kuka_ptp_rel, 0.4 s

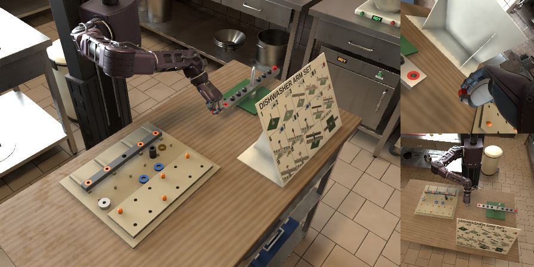R joints 107 31 -115 110 57 -70 97, 535 -66 111, 3 0 -100, 99 -12 3, 9, tips 12 28 104, 20 51 106, 6 50 105, -8 35 48, -18 35 43. Torso joints 670. Base. Camera 987 -953 913, -36 64 -68, 86 51 1

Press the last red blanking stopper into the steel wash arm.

PTP_REL {A1 2.98, A2 -16.00, A3 -3.53, A4 -7.39, A5 6.00, A6 1.05, A7 8.36}
GRIP(0.0)
SET_torso({t1 0.8})
